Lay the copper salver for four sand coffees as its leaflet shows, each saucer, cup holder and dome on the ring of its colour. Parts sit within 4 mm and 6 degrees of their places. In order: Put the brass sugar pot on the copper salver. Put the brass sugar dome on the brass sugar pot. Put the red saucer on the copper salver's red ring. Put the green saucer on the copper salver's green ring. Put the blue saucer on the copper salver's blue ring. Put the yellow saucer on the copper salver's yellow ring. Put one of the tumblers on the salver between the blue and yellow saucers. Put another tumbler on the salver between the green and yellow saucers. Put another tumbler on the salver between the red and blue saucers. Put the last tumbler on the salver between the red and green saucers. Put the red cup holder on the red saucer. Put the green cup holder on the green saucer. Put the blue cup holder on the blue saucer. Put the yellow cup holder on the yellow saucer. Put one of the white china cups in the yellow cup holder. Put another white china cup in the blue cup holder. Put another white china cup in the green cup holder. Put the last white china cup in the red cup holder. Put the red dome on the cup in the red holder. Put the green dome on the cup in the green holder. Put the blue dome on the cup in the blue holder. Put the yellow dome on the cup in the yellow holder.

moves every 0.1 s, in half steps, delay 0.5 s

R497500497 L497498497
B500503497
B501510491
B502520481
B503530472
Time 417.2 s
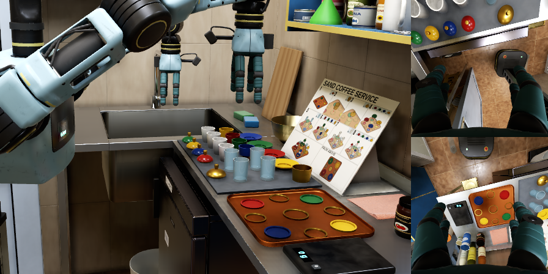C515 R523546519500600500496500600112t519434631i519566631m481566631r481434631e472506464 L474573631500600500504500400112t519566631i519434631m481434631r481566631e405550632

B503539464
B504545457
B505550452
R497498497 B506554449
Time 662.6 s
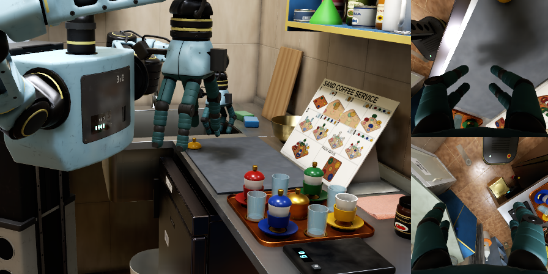C515 R496546433500600500536500593112t519434631i519566631m481566631r481434631e425510415 L511602650504600495568501574036t519526631i519474631m481474631r481526631e432538644

L475546542
L489532517
hold
hold
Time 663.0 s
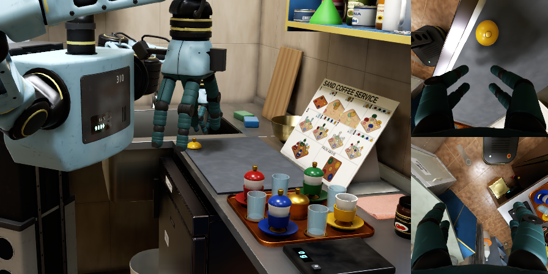C515 R496546433500600500536500593112t519434631i519566631m481566631r481434631e425510415 L500606670505600495568500574036t519526631i519474631m481474631r481526631e428540642

L500498500500500500500
L500498500
hold
hold
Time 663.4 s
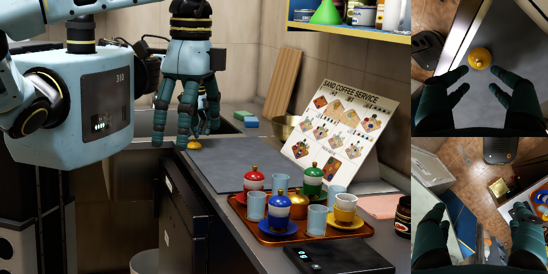C515 R496546433500600500536500593112t519434631i519566631m481566631r481434631e425510414 L496613678505600495568500574036t519526631i519474631m481474631r481526631e428543643

hold
hold
L499498496
hold
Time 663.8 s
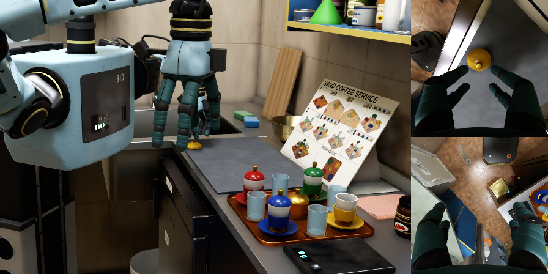C515 R496546433500600500536500593112t519434631i519566631m481566631r481434631e425510415 L496613678505600495568500574036t519526631i519474631m481474631r481526631e428543643

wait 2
L497510497t500496500i500505500m500505500r500495500
L497518497
L497522497t500496500i500505500m500505500
L499518498t500496500i500505500m500505500r500495500
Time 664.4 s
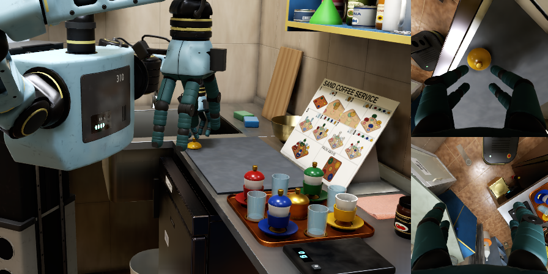C515 R496546433500600500536500593112t519434631i519566631m481566631r481434631e425510415 L496613677505600495568500574036t519526631i519474631m481474631r481526631e428543643

L497512500t500496500i500505500m500505500r500496500
L497506500t500496500i500505500m500505500r500496500
Lt500496500i500505500m500505500r500496500
L499500498t500496500i500505500m500505500r500496500
Lt500496500i500505500m500505500r500496500
